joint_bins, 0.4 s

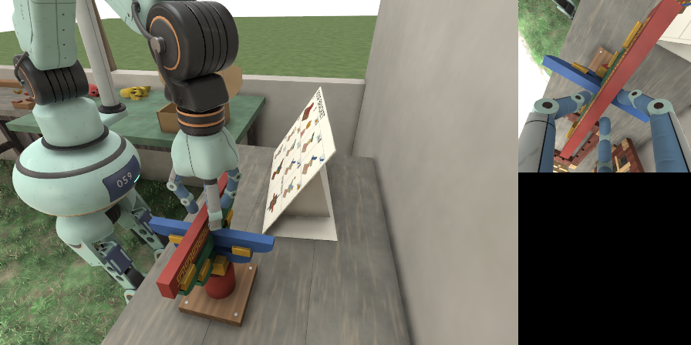R joints 25 34 82 0 62 -27, 503 -242 234, -6 -1 -100, 100 3 -6, 43, tips 0 -30 147, 25 15 147, -25 15 147. Torso joints 314. Base. Camera 665 -527 527, -22 79 -57, 97 25 -3

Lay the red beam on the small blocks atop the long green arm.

133 114 117 128 153 123 104 128 119 128 136 133 128 119 133 129 128 128 128 128
